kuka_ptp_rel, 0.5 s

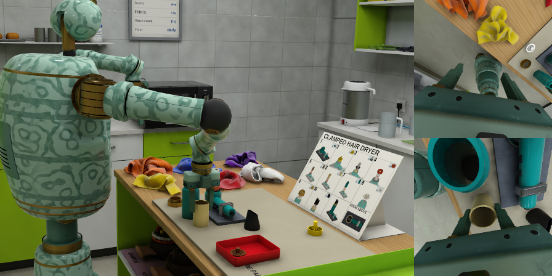R joints 88 44 -116 110 -126 75 -31, 394 -210 74, 0 -1 -100, 99 -16 0, 51. L joints 117 62 -109 123 132 -104 107, 375 270 286, 0 0 -100, 26 -96 0, 86. Torso joints 422. Base. Camera -486 -1582 647, 54 82 -21, 84 -54 3

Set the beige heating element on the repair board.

R: PTP_REL {A1 0.35, A2 0.20, A3 0.04, A4 0.53, A5 -0.06, A6 0.31, A7 0.10}
R: GRIP(65.0)
L: PTP_REL {A1 0.03, A2 0.06, A3 -0.01, A4 0.10, A5 -0.01, A6 0.00, A7 0.04}
